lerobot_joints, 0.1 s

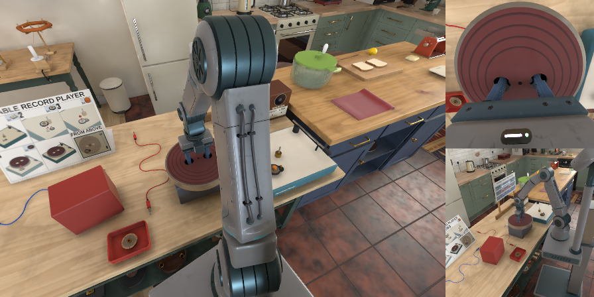R joints 23 21 12 122 -7 38 4, 463 -90 142, 0 0 -100, -17 -98 0, 60. Torso joints 563. Base. Camera -9 106 735, 57 -37 -73, -55 -84 0
{"j1.pos": 23.1, "j2.pos": 20.5, "j3.pos": 12.2, "j4.pos": 121.8, "j5.pos": -6.9, "j6.pos": 38.1, "j7.pos": 3.8, "grip.pos": 55, "t1.pos": 563.4, "forward.pos": 0.0, "left.pos": 0.0, "turn_left.pos": 0.0}

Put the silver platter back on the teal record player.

{"j1.pos": 23.0, "j2.pos": 20.9, "j3.pos": 12.0, "j4.pos": 122.0, "j5.pos": -7.1, "j6.pos": 37.4, "j7.pos": 3.9, "grip.pos": 55, "t1.pos": 563.4, "forward.pos": 0.0, "left.pos": 0.0, "turn_left.pos": 0.0}
